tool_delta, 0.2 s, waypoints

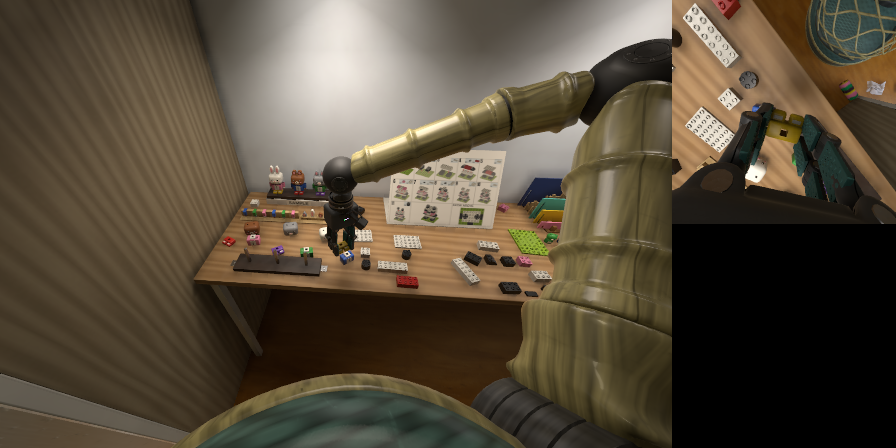R 15 493 470, 2 100 0, -88 1 -48, 39. Base. Head -16 41. Camera 1376, 0 66 75, 100 0 0

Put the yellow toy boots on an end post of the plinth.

R427597496499499532488 B500500501 E501500
